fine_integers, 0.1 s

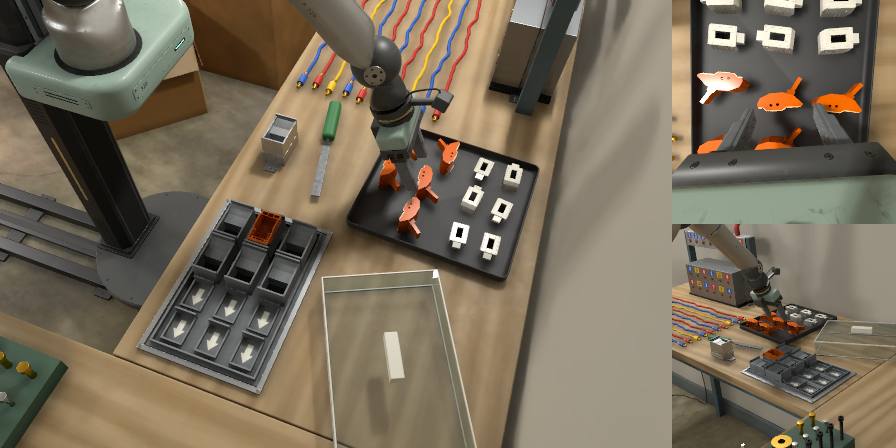R 694 -28 66, 40 1 -91, 6 -100 2, 70. Base. Camera 774 -690 814, -19 54 -82, 94 35 2
69354,-2833,6597,30665,1001,6480,7046,0,0,0

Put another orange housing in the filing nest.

69994,-2367,6524,30679,258,6823,7046,0,4,0
